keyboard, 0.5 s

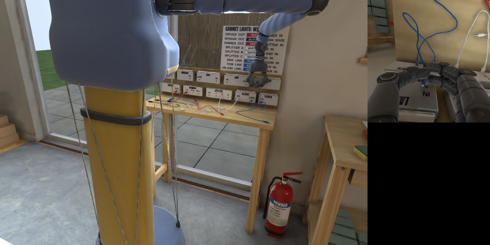R 490 371 1595, 3 100 8, -94 0 34, 0, tips 0 -10 159, 15 4 160, -15 10 161. Camera 1377, 1 37 93, 100 -1 0

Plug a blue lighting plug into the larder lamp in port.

> d8 f22 s58 q3 thumb 0 -8 5 index 0 7 4 middle 0 6 4
